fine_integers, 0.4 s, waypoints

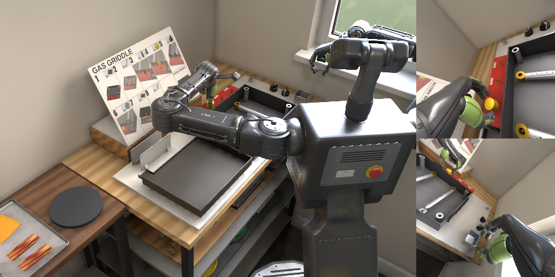R 553 -116 1083, 0 0 -100, 70 71 0, 22, tips 15 28 124, 23 65 126, 7 66 125, -10 40 66, -21 39 59. L 541 323 980, 2 1 -100, -99 13 -2, 37, tips 15 -21 124, 24 -73 126, 6 -73 125, -10 -41 63, -22 -39 58. Base. Camera -820 523 1929, 76 -11 -64, -12 -99 2
55276,-11583,108318,11902,29068,-15,2240,1509,2825,12444,2350,6547,12551,662,6582,12516,-1006,4011,6604,-2126,3909,5941,54083,32317,98000,-20626,23454,-124,3691,1500,-2080,12402,2416,-7268,12553,610,-7273,12493,-1038,-4108,6317,-2158,-3904,5813,0,0,0

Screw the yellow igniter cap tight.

55257,-11591,108317,11902,29068,-2,2217,1507,2837,12443,2346,6542,12552,664,6565,12509,-1015,4018,6571,-2093,3907,5933,54110,32325,98107,-27779,14391,-306,3721,1441,-2104,12403,2419,-7254,12553,609,-7334,12506,-1038,-4108,6517,-2163,-3986,5890,6,-1,3
